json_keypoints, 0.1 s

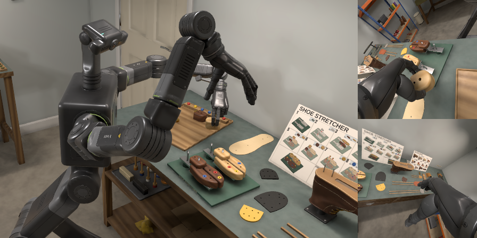R 423 -305 578, 0 0 -100, 100 0 0, 96, tips 15 -12 123, 21 106 124, 4 106 125, -13 107 122, -28 104 102. L 508 320 168, 0 0 -100, 8 100 0, 52, tips 15 -13 124, 24 -80 125, 6 -80 125, -10 -43 56, -22 -41 51. Base. Camera 212 -1266 1022, 7 88 -47, 100 -5 6
{"right": {"points": [423.3, -305.2, 698.2, 364.9, -305.4, 578.4, 480.9, -305.3, 578.1], "thumb": [15.0, -12.0, 123.1], "index": [21.1, 105.6, 124.2], "middle": [4.0, 106.3, 125.3], "ring": [-12.5, 106.7, 121.6], "little": [-28.1, 104.4, 102.2]}, "left": {"points": [507.5, 319.8, 288.2, 510.4, 356.0, 168.3, 504.8, 283.9, 168.2], "thumb": [14.5, -12.6, 124.3], "index": [23.5, -79.8, 125.3], "middle": [6.3, -80.0, 125.1], "ring": [-10.1, -43.1, 55.8], "little": [-21.7, -41.5, 51.3]}, "base": [0.0, 0.0, 0.000]}

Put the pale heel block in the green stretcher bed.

{"right": {"points": [423.2, -305.2, 698.3, 365.0, -305.5, 578.4, 481.0, -305.4, 578.2]}, "left": {"points": [504.1, 287.1, 288.0, 514.6, 314.7, 168.2, 492.7, 261.6, 167.8], "thumb": [16.2, -39.6, 119.3], "index": [22.4, -65.7, 123.4], "middle": [5.9, -66.8, 122.1], "ring": [-10.3, -43.4, 55.5], "little": [-21.1, -40.6, 52.2]}}
